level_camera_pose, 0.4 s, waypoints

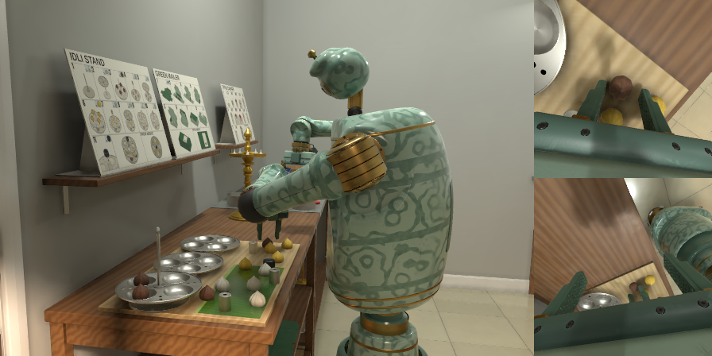R 113 254 1678, -9 98 -15, 89 1 -46, 110. L 7 394 1476, -5 97 25, 98 0 21, 47. Base. Camera 448, 0 14 99, 100 -1 0
R528564669491598485589501454110 L502599619495597525598500521047 B500500500

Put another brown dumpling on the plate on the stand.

L501604619495597525598500521033
